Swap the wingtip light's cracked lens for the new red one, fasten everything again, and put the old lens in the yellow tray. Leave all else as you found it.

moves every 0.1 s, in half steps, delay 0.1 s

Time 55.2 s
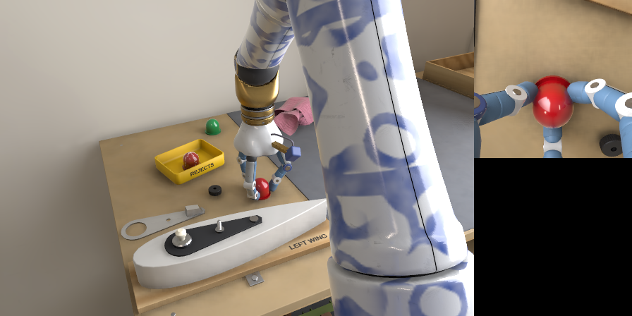C532 R507612403500600500401500487029t500476646i520512646m481511646e519508334

R500442477500496500500
R496432455500490500500
R476432436500470500500
R454438424500448500500
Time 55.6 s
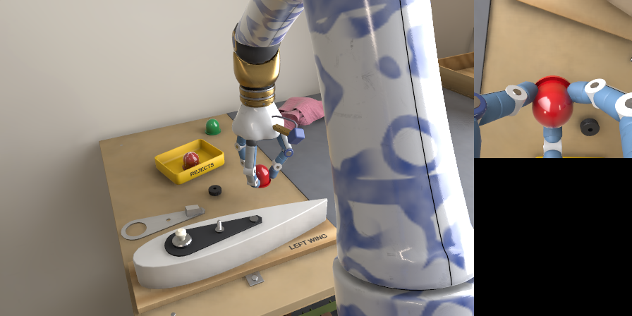C532 R505599395500600501402500478029t500476646i520512646m481511646e521501323

R440444419498436501500
R437450418498432501500
R437458416498432501500
R437468416500432500500
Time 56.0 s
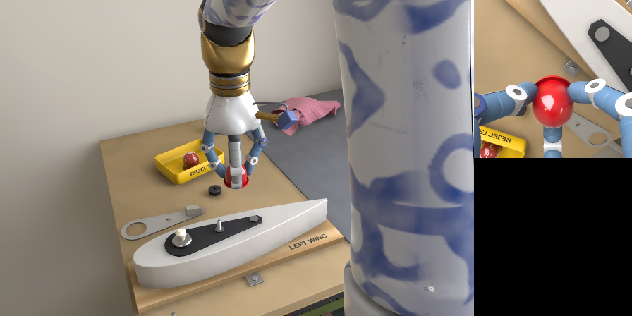C532 R493589378500600501423500436029t500477646i520512646m481511646e522496308

R437478416498432499500
R436486418498432499500
R442492425498438501500
R450498433498446501500
